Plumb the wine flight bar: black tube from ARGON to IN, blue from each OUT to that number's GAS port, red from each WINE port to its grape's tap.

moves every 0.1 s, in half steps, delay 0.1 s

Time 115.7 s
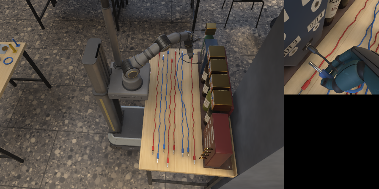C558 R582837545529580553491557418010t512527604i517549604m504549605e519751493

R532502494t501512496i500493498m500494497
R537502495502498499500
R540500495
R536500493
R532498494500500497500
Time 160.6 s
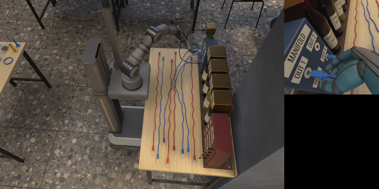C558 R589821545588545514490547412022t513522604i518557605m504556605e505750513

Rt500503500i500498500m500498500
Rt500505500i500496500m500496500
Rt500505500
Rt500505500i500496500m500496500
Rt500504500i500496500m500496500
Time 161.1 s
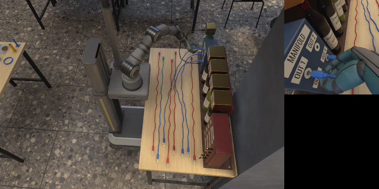C558 R589821545589544514490547412014t513526604i518553605m504553605e505750513

Rt500504500i500496500m500496500
Rt500504500i500496500m500496500
Rt500504500i500495500m500496500
Rt500505500i500501500m500496500
Rt500500499m500495500
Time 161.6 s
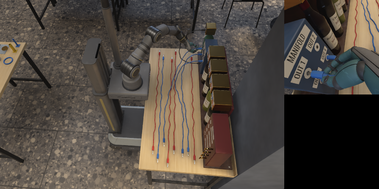C558 R589821545589544514490547412004t513531605i518549606m504547605e505750513

Rm500495500
Rt500499500m500494500
Rm500494499
Rt500506498i499495499m500497498
Rt502522490i499485494m501492495
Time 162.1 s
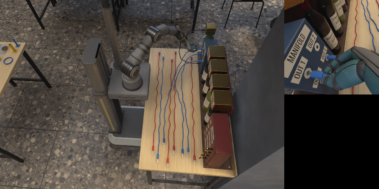C558 R589821545589544514490547412003t513530605i518550605m503542606e505750513

Rt505534481i499478489m501488492
Rt505536478i499476487m501487492
R503498497
R509500498i499476487
R516500497m501488493
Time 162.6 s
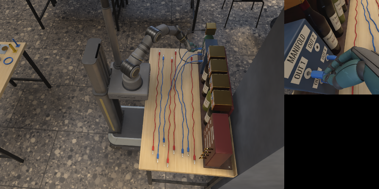C558 R589821545589544514490547412000t513535604i517548605m503539604e505750513

R523500496
R532500494
R537500495
R539500493i499475486
R536500493
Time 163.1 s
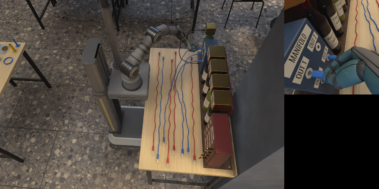C558 R592821545588545514490547412000t513535604i517548605m504538604e506752513

R525502495
hold
R512500495
R505500496e494498505
R499500498
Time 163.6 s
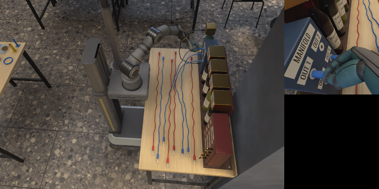C558 R593821545588545514490547412000t513535604i517548605m504538604e507752513

R493500498
R493500498
hold
hold
hold
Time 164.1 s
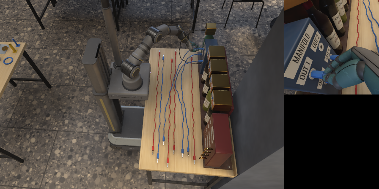C558 R592821545589544514490547412000t513535604i517548605m504538604e505751513

Rt505533479i499475487
Rt503524487i499483491m500496496
Rt501504497i500498498m500509500
R496500498t499488501i500508500m500514501
Rt499485501i498510501m500519502
Rt499484502i499510501m501518502
Rt500493500i499504500m501508500
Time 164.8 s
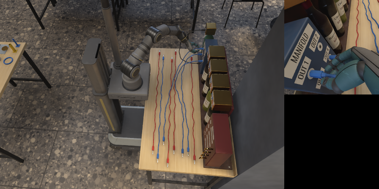C558 R591821545589544514490547412026t513520605i518558605m503559605e505751513

Rt500499500m500501500
Rm500498500
R496492498
R492484499
R482472500500498503500
R473462499501494507500
